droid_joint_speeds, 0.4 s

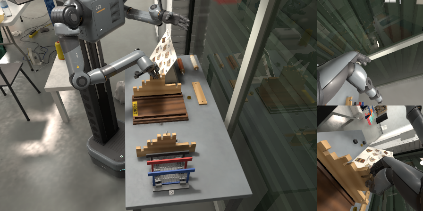R joints 14 22 -59 111 52 -59 -82, 341 123 200, 34 36 -87, -68 74 4, 9, tips 18 37 121, 25 63 123, 6 62 123, -14 43 56. L joints -44 29 8 140 -80 13 -143, 415 222 541, 60 -79 16, -80 -56 22, 96, tips 17 13 122, 29 -106 123, 6 -107 125, -18 -107 121. Torso joints 905. Base. Camera 973 -886 1105, -37 61 -70, 85 52 0

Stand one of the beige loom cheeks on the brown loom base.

[0.02, -0.03, -0.01, -0.09, 0.02, 0.02, 0.00, 1.00, -0.001, 0.000, 0.002, 0.000, 0.000, 0.000, 0.000, 0.000, 0.000, 0.000, 0.000, 0.000, 0.00, 0.00, 0.00, 0.00, 0.00, 0.00, 0.00, 0.00, 0.000, 0.000, 0.000, 0.000, 0.000, 0.000, 0.000, 0.000, 0.000, 0.000, 0.000, 0.000, 0.000, 0.000, 0.000, 0.000]
